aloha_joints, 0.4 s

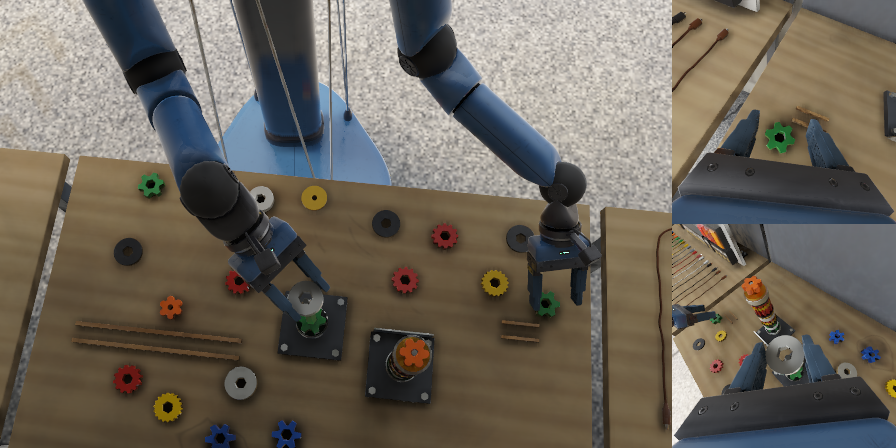R joints -26 11 110 15 -76 163, 553 76 284, 52 53 -67, 71 -70 0, 50. L joints 46 8 75 39 -50 124, 523 518 68, 74 7 -67, 10 -99 0, 66. Torso joints 783. Base. Camera 733 128 1220, -30 0 -95, 2 100 -1
[0.798, 0.143, 1.307, 0.673, -0.871, 2.158, 0.70, -0.453, 0.195, 1.928, 0.257, -1.322, 2.847, 0.53, 0.783, 0.000, 0.000, 0.000]

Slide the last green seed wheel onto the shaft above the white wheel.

[0.797, 0.147, 1.285, 0.679, -0.853, 2.146, 0.70, -0.453, 0.195, 1.928, 0.257, -1.322, 2.847, 0.43, 0.783, 0.000, 0.000, 0.000]
